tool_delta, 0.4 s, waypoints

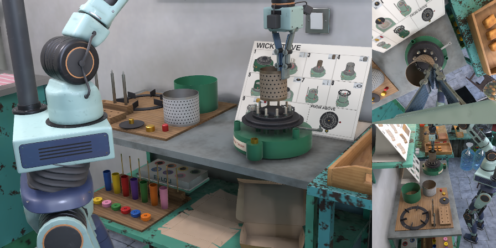R 262 312 1371, 1 100 -2, 65 -2 -76, 2. Base. Camera 1408, -2 31 95, 100 5 0

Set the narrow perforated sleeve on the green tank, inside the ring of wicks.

R499498510501501500498 B500500500
